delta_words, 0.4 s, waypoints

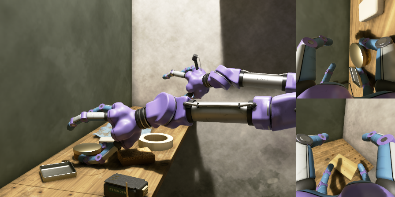R 139 196 1440, -59 24 77, 71 60 36, 139, tips 0 -80 179, 79 0 179, 0 79 179, -79 0 179. L -184 279 909, -89 37 26, 45 66 60, 113, tips 0 68 179, 66 0 179, 0 -65 179, -68 -1 179. Camera 341, 0 17 98, 100 -1 0

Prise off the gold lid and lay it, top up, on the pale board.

R right 0 open 1t500500500i500500500m500500500r500500500 L right 2 down 4 close 16t500493498i491500499m500509499r512501499
